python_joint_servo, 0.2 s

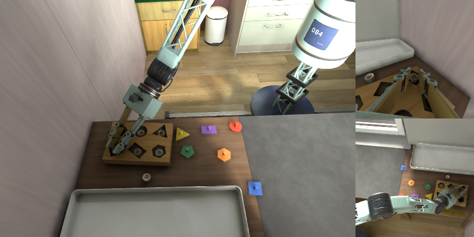R joints 12 75 70 136 30 27, 1237 -131 72, 84 18 -51, 21 -98 0, 29. Torso joints 290. Base. Camera 1230 319 775, -31 -47 -83, -80 60 -4
arm.servo_j([0.205, 1.316, 1.224, 2.374, 0.522, 0.479])
arm.gripper.move(0.029)
torso.move(0.290)
base.move(0.000, 0.000, 0.000)

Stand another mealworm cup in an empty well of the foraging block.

arm.gripper.move(0.044)
